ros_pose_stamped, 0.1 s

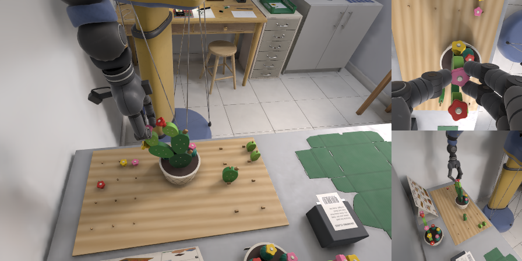R 192 -778 296, 13 13 -98, -43 90 6, 13, tips 0 -17 176, 15 18 178, -15 18 178. Base. Camera 411 -1126 740, -15 65 -75, 96 28 4
pose: {position: {x: 0.1916, y: -0.7776, z: 0.2961}, orientation: {x: -0.218, y: 0.972, z: 0.047, w: 0.077}}
gripper: {position: 0.0130}
thumb: {thumb_x: 0.0000, thumb_y: -0.0173, thumb_z: 0.1758}
index: {index_x: 0.0152, index_y: 0.0184, index_z: 0.1778}
middle: {middle_x: -0.0152, middle_y: 0.0180, middle_z: 0.1777}
base: {forward: 0.0000, left: 0.0000, turn_left: 0.000}

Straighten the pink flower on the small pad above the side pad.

pose: {position: {x: 0.1923, y: -0.7778, z: 0.2948}, orientation: {x: -0.217, y: 0.972, z: 0.048, w: 0.078}}
gripper: {position: 0.0152}
thumb: {thumb_x: 0.0000, thumb_y: -0.0189, thumb_z: 0.1758}
index: {index_x: 0.0152, index_y: 0.0204, index_z: 0.1778}
middle: {middle_x: -0.0152, middle_y: 0.0200, middle_z: 0.1777}
